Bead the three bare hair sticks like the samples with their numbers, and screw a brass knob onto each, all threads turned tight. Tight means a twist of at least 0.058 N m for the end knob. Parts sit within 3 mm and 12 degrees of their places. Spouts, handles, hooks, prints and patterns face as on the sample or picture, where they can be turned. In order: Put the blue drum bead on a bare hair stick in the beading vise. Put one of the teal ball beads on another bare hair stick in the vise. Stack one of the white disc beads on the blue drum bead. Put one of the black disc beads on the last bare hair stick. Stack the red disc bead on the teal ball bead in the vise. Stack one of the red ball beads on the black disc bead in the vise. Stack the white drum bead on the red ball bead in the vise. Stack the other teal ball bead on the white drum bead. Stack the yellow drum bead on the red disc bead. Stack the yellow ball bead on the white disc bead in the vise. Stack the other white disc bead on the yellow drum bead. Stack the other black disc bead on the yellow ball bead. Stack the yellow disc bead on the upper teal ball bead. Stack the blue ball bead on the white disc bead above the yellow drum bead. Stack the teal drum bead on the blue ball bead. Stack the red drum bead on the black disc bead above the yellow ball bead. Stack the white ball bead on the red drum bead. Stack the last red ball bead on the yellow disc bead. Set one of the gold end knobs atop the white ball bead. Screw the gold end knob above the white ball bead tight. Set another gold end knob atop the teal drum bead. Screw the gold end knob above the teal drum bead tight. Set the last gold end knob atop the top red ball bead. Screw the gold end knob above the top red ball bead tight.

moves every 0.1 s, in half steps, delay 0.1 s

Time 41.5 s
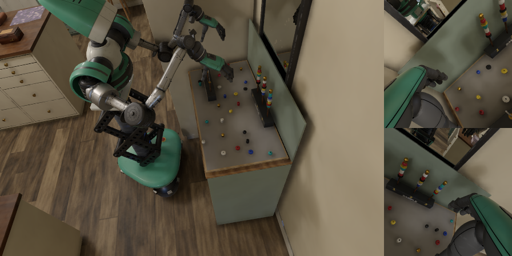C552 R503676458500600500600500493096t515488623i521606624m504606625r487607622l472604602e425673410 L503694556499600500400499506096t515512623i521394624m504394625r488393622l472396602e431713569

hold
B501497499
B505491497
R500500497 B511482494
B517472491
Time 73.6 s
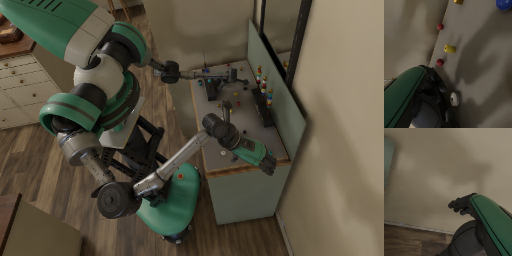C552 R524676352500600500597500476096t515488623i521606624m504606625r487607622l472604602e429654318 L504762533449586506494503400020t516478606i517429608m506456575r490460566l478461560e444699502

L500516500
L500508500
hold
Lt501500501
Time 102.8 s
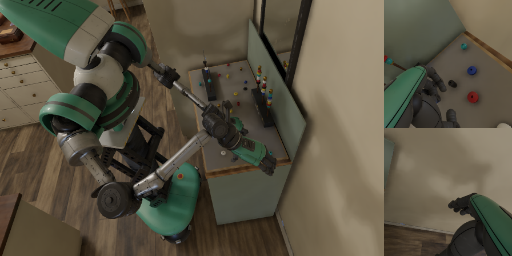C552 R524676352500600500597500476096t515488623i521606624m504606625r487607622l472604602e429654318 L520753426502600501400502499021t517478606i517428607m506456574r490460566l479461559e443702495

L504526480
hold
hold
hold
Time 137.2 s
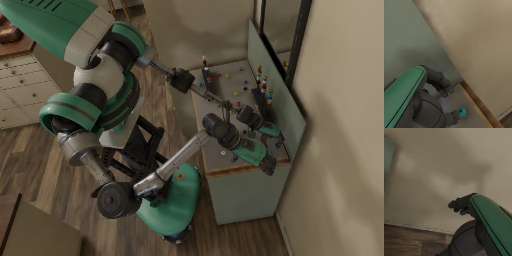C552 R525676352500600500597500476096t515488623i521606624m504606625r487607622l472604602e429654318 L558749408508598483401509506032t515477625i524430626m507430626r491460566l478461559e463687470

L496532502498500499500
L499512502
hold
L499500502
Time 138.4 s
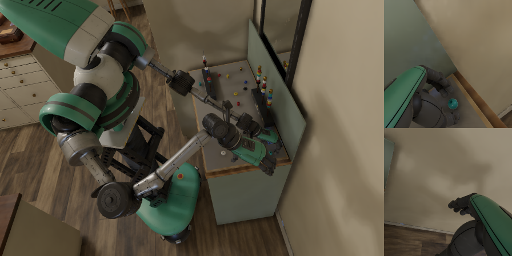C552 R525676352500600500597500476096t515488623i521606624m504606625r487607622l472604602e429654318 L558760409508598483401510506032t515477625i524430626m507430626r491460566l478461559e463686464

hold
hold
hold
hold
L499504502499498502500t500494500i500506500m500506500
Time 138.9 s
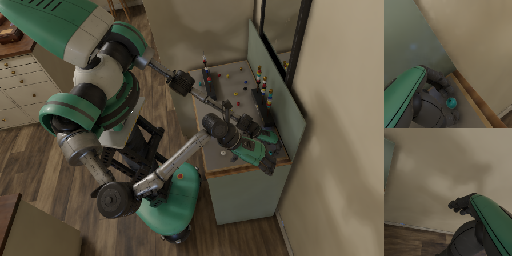C552 R524676352500600500597500476096t515488623i521606624m504606625r487607622l472604602e429654318 L558761409508598483401510506032t515477625i524430626m507430626r491460566l478461559e464684462

L499504502499496502500
L499504502500498500500i500506500m500506500
L500504503501502498500t501493500i500506500m500506500
Lt501493500i500506500m500506500
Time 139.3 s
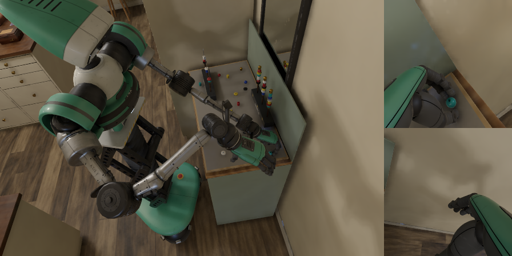C552 R524676352500600500597500476096t515488623i521606624m504606625r487607622l472604602e429654318 L557761409508598482401509505023t514474625i524436626m507436626r491460566l478461559e464685462

L502504501500500500500t501493499i500506499m500506499
Lt500492499i500506499m500506499
L502502501t500491499i500506500m500506500
L500486503t501494499i499500500m500501500
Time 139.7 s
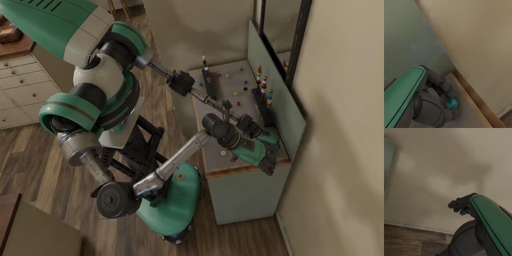C552 R524676352500600500597500476096t515488623i521606624m504606625r487607622l472604602e429654318 L558761408508598482401509505013t515471625i524443625m507442626r491460566l478461559e464684462

L499468504t501489497i499502499m499503498r500500499l501500499
L493450515500498500500t502485495i498505497m499506496r500500497l501500497e492526555
L485438534500496500500t501489496m499506496e488530572
L472440557500496500500t501489497r500500497
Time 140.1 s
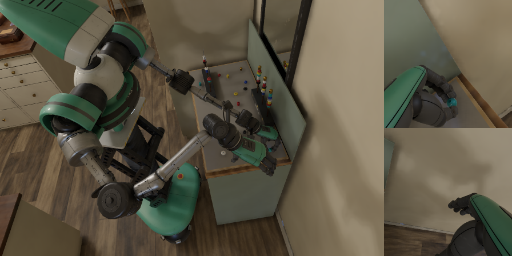C552 R525676351500600500597500476096t515488623i521606624m504606625r487607622l472604602e429654318 L557753411509598483401509504011t515468625i524442625m506442626r491460564l479461557e462688469

L465440575500494500500t500488496m500506497r499500497l500500498
L461448587500494500500t501485496i499506498l500500498
L460450588499494502500t501485495m500506497r500500497l500499498
L460454588499492502500m500507497r500499497l501499498
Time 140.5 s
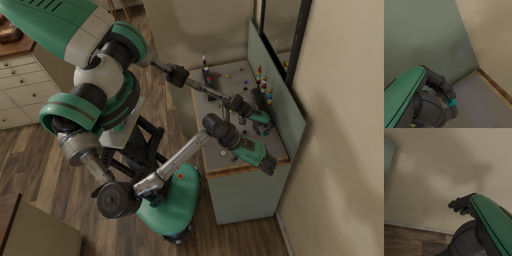C552 R524676352500600500597500476096t515488623i521606624m504606625r487607622l472604602e429654318 L550741427510598483401510500010t515468625i523443625m506443625r490460561l479460555e456695488

L463454588499492502500i499507497l500499498
L461456590502494501500r500499498l500499498
L461456590502494501500
L461456590500492500500t500486496r500499498l500499498e465478582
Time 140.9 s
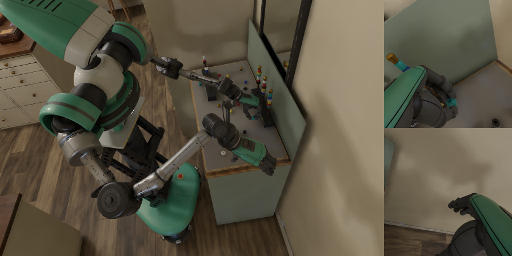C552 R525676352500600500597500476096t515488623i521606624m504606625r487607622l472604602e429654318 L541731445511598483401510494010t515468624i524443625m507443625r490459558l478459552e448696505

L460456591499492502500
L460456591500494503500
L460456591502494501500i498506498r499498499
L460456591500492500500
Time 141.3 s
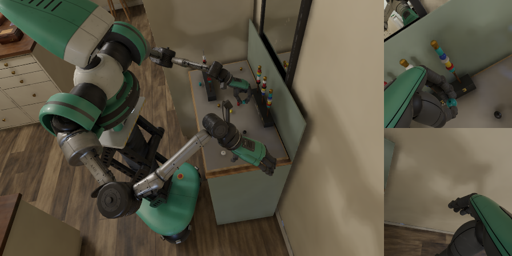C552 R524676352500600500597500476096t515488623i521606624m504606625r487607622l472604602e429654318 L532722464511598484401510489010t515468624i524443625m507443625r490458556l478458551e439690523

L460458591499492502500
L460458591500492503500
L460458591502492501500
L462460592500494500500
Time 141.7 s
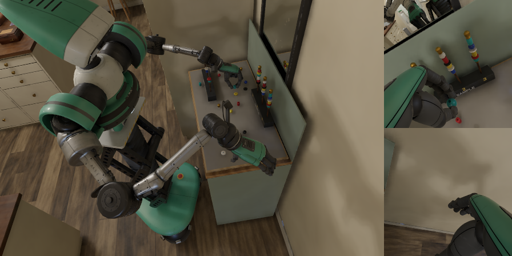C552 R524676352500600500597500476096t515488623i521606624m504606625r487607622l472604602e429654318 L523713483512598484402509483011t515468624i523443625m507443625r490457556l478458551e428680538

L460462594500494500500
L460466594500492500500
L458470597502492501500
L457474599502492501500
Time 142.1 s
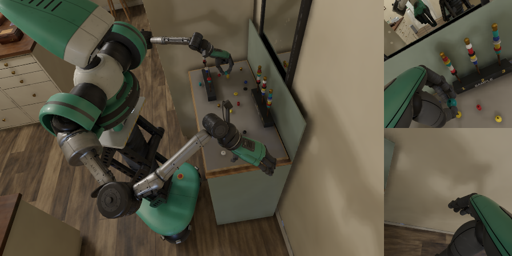C552 R524676352500600500597500476096t515488623i521606624m504606625r487607622l472604602e429654318 L515705502513598484403510479011t515468624i523443625m507443625r490457556l478458551e412674544

L458476600502492501500
L457482601500492500500
L457488601500492500500
L455492600502492501500
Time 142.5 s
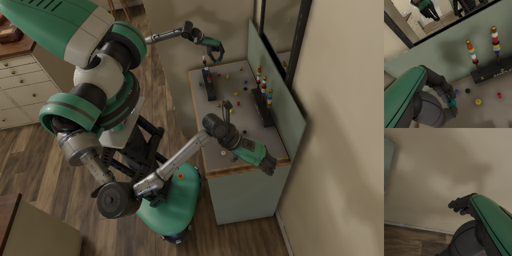C552 R524676352500600500597500476096t515488623i521606624m504606625r487607622l472604602e429654318 L505701523514598485404510474011t515468624i523443625m507443625r490457556l478458551e396677541

L457494599502492501500
L457498599500492500500
L456502596500492500500
L458506594502494501500
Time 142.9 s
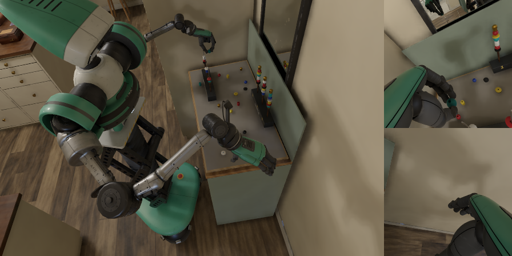C552 R524676352500600500597500476096t515488623i521606624m504606625r487607622l472604602e429654318 L495700544515598486406510468011t515468624i523443625m507443625r490457556l478458551e385678536

L458508590502494501500e475492493
L468510569500494500500
L478514546
L488510524
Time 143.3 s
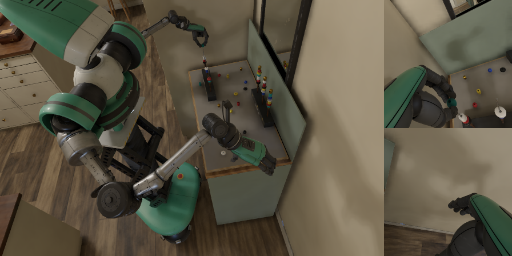C552 R524676352500600500597500476096t515488623i521606624m504606625r487607622l472604602e429654318 L487702560515598487407509464011t515468624i523443625m507443625r490457556l478458551e380677534

hold
L500500500502498501500
hold
hold
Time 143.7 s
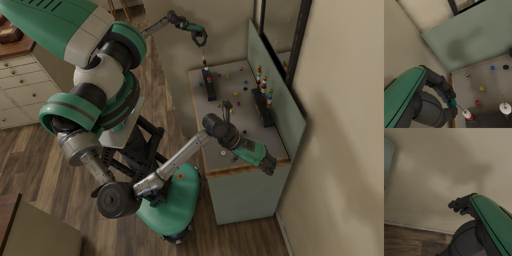C552 R524676352500600500597500476096t515488623i521606624m504606625r487607622l472604602e429654318 L486703562515598487407509464011t515468624i523443625m507443625r490457556l478458551e379677534

L505504497503500500500
L509508495
L507508495503500500500
L501508498504500501500
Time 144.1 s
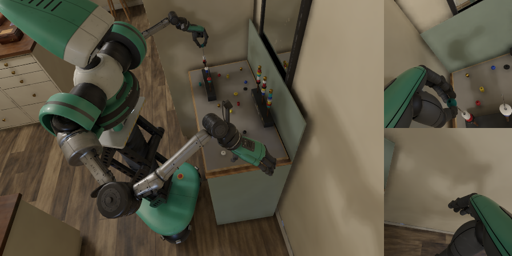C552 R524676352500600500597500476096t515488623i521606624m504606625r487607622l472604602e429654318 L488704562515598489407510464011t515468624i523443625m507443625r490457556l478458551e380677534

L498512499
L498516499
L500516500
L500514500
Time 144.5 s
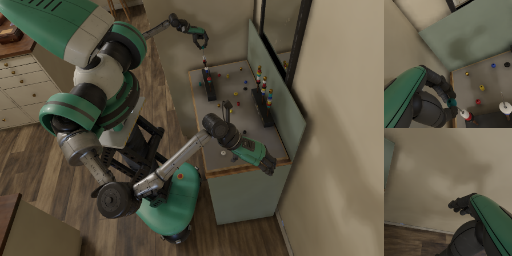C552 R524676352500600500597500476096t515488623i521606624m504606625r487607622l472604602e429654318 L487707562514599490407510464011t515468624i523443625m507443625r490457556l478458551e379678533

L500508500
L500504500
hold
hold
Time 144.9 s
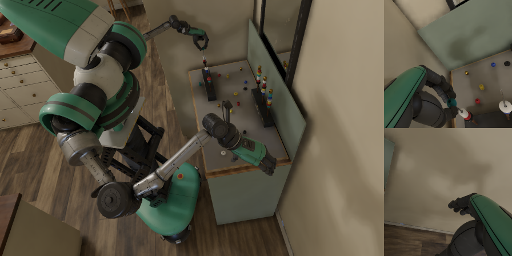C552 R524676352500600500597500476096t515488623i521606624m504606625r487607622l472604602e429654318 L488709562514599490407510464011t515468624i523443625m507443625r490457556l478458551e379679533

L500522500
L500546500
L500550500
L500540500
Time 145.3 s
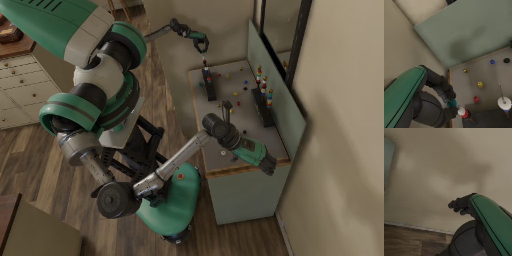C552 R524676352500600500597500476096t515488623i521606624m504606625r487607622l472604602e429654318 L487715562514599490407510464011t515468624i523443625m507443625r490457556l478458551e379680532

L498522499
hold
L500500500
L500500500
Lt500489497i499505499m499506498
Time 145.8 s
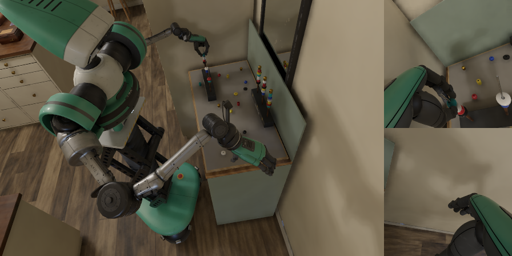C552 R524676352500600500597500476096t515488623i521606624m504606625r487607622l472604602e429654318 L487719562514599490407510464011t515468624i523443625m507443625r490457556l478458551e379681530

Lt500496499i500502499m500502499
L500500500500498500500t500501500i500499500m500499500
L500500500500500500500t500501500
L500494500500502500500t500502500i500498500m500498500
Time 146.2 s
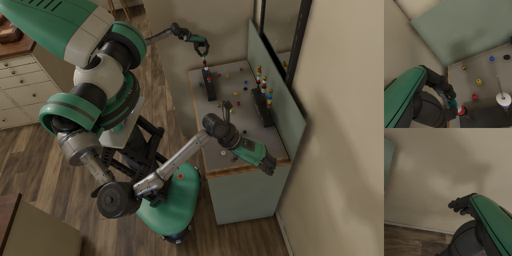C552 R524676352500600500597500476096t515488623i521606624m504606625r487607622l472604602e429654318 L487719562514599490407510463013t514470625i524442625m506441625r490457556l478458551e379681530

L500474500t500502500i500497500m500498500
L500450500t500505500i500493500m500493500r500501501l500501501
L500426500500498500500t500509500i500488500m500488500r500501502e502480520
L504418498500496500500t501508500i500489500m500488500r500502506l501502505e508476525
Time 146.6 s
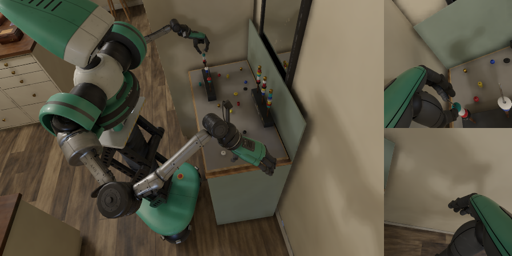C552 R524676352500600500597500476096t515488623i521606624m504606625r487607622l472604602e429654318 L487712562514599490407510464022t514473625i524437625m506437625r490457556l478459551e379680531

L522436495500488503500i500492500r500501504l501501504
L542462490499480504500m500497500r500501507l501501506
L554500487501474506500
L558532485501470506500r500501503l500501504
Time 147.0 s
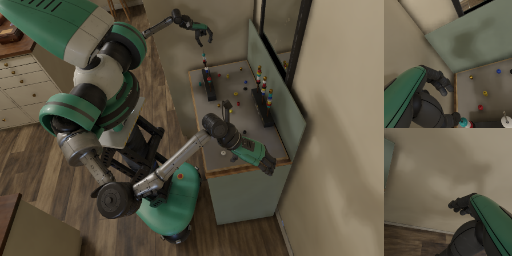C552 R524676352500600500597500476096t515488623i521606624m504606625r487607622l472604602e429654318 L493700560513599492411508454038t515480625i524427625m506427625r490459563l479460557e384676537

L557556487501466506500r500500502
L551572487501462506500
L546580488502462507500r500500501
L543584488502462507500
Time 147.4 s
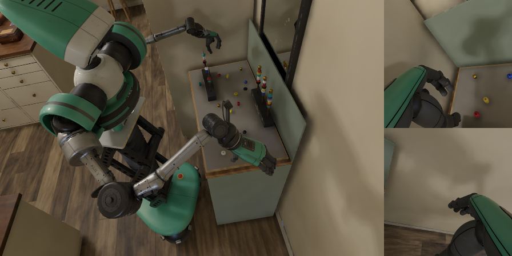C552 R524676352500600500597500476096t515488623i521606624m504606625r487607622l472604602e429654318 L505714558510599495426504433039t515480625i524427625m506427625r490459566l478461560e395678540

L542584490502462507500e565512499
L540584489501462506500e569514494
L537586489501462506500
L536588490499462507500
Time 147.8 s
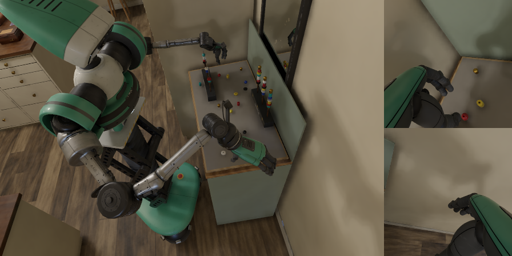C552 R524676352500600500597500476096t515488623i521606624m504606625r487607622l472604602e429654318 L513732556506600499447502415039t515480625i524427625m506427625r490460566l478461560e410680540

L533586491499464507500
L530582491502466507500
L522568492502472504500
L513548493500480503500
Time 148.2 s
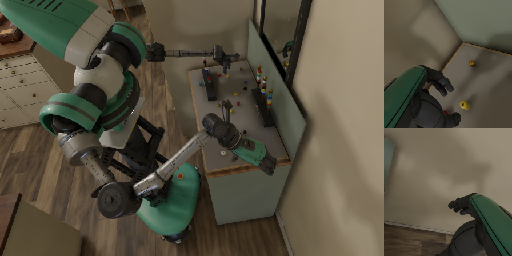C552 R525676352500600500597500476096t515488623i521606624m504606625r487607622l472604602e429654318 L520750554500600500471500404039t515480625i524427625m506427625r490460566l478461560e426688532

L504524495
L500506500
L499500502500500500500
hold
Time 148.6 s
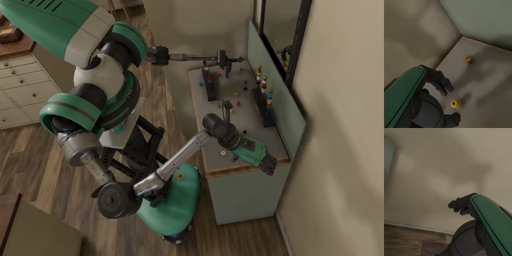C552 R524676352500600500597500476096t515488623i521606624m504606625r487607622l472604602e429654318 L521755554499600500477500403039t515480625i524427625m506427625r490460566l478461560e431690527

L500502500t500496500i500502500m500503500
L498510499t500494500i500504500m500505500
L497520500t500494500m500505500
L499524502t500494500i500504500m500505500
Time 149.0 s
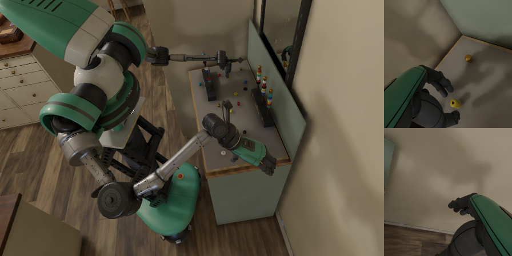C552 R525676352500600500597500476096t515488623i521606624m504606625r487607622l472604602e429654318 L521756554499600500477500403031t515476625i524429625m506430625r490460566l478461560e431691527

L499520502t500495500i500504500m500505500
L500514500t500495500i500504500m500505500
Lt500495500i500504500m500505500
L500502500t500495500i500504500m500505500
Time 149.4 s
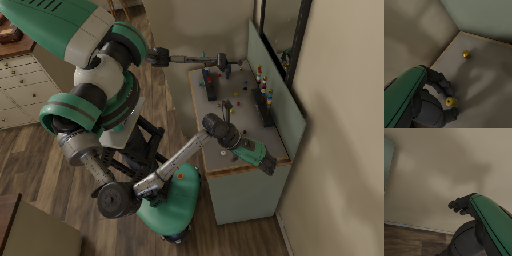C552 R524676352500600500597500476096t515488623i521606624m504606625r487607622l472604602e429654318 L521760554499600500477500403020t515470625i524434625m506436625r490460566l478461560e432692526

Lt500495500i500504500m500505500
Lt499495500i500504500m500505500
L500500500500498500500t499495500i500504500m500505500
Lt500499499i500505500m500501499
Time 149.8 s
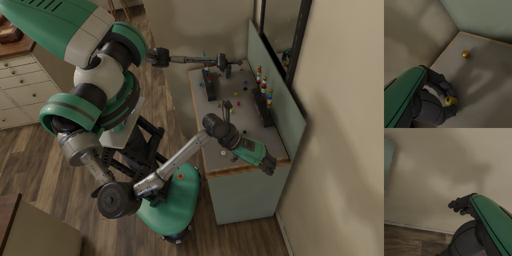C552 R524676352500600500597500476096t515488623i521606624m504606625r487607622l472604602e429654318 L521760554499600500477500403010t515465625i524439625m506442626r490460566l478461560e432692526

L498496499500500500500t500496499i500501500m500502499
L498482499t501490497i499502499m500504498r500500499l501500499
L500462500500502500500t501485495i499504498m499507497r500500497l501500497
L500446500500510500500t501488496m499506497
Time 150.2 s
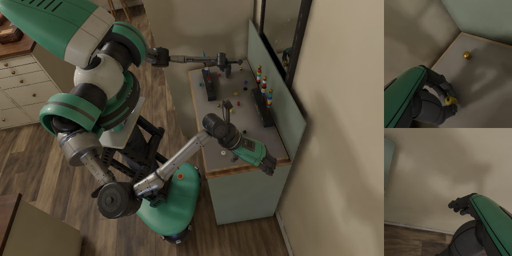C552 R525676352500600500597500476096t515488623i521606624m504606625r487607622l472604602e429654318 L521758554499600500477500403008t515464625i524439626m507442626r490460566l479461559e431691526

L500436500500522500500r500500497
L500432500500530500500t500491497r500500497l501499497e470466543
L497430500500534500500m500505498
L498430499500538500500t500490497r500500497
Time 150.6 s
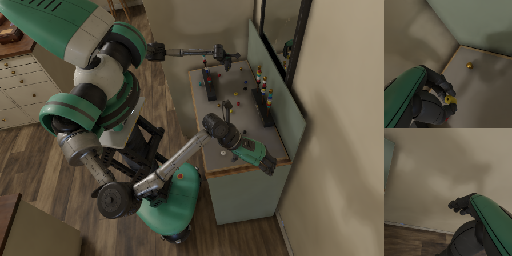C552 R524676352500600500597500476096t515488623i521606624m504606625r487607622l472604602e429654318 L521744554499600500462500408007t516463624i524439625m506443625r490460562l479461556e427687532

L498432496500538500500t500488496i499506498m500506498r500499497l500500498
L497432495500538500500t500490497i499505498l500500498
L495432493499536502500m500505498r500499497l500500498
L493432489499536502500l500499498
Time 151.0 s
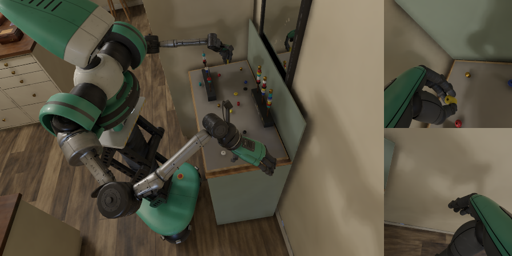C552 R524676352500600500597500476096t515488623i521606624m504606625r487607622l472604602e429654318 L520730553499600500437500422007t516463624i524440625m506443625r490459558l479460553e420679540

L493432487500538500500r500499498
L488434486500538500500
L485436483500536500500
L482438478500536500500t499490497r499499499l500499499
